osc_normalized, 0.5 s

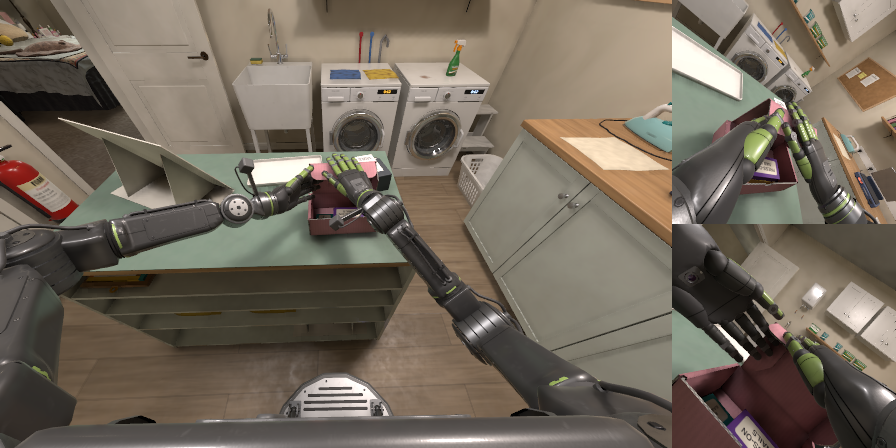R 612 -23 970, 58 20 -79, 73 32 61, 30, tips 56 104 74, 26 145 96, 4 153 102, -17 144 98, -41 124 84. L 546 21 1024, -3 -99 -12, -97 0 24, 28, tips 55 -104 74, 25 -142 99, 4 -151 105, -17 -145 97, -40 -123 85. Base. Head -1 49. Camera 98 1 1411, 66 -1 -75, -1 -100 0

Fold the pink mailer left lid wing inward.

[0.002, -0.002, -0.001, 0.000, 0.000, 0.000, 0.40, 0.000, 0.000, 0.000, 0.002, -0.012, 0.009, 0.000, 0.000, 0.000, 0.000, 0.000, 0.000, 0.006, -0.003, 0.001, 0.003, -0.001, 0.003, -0.004, 0.000, 0.002, 0.34, 0.000, 0.000, 0.000, 0.011, -0.003, -0.015, 0.001, -0.012, -0.015, 0.000, 0.000, 0.000, 0.000, 0.000, 0.000, 0.000, 0.000, -0.001, 0.000, 0.000]
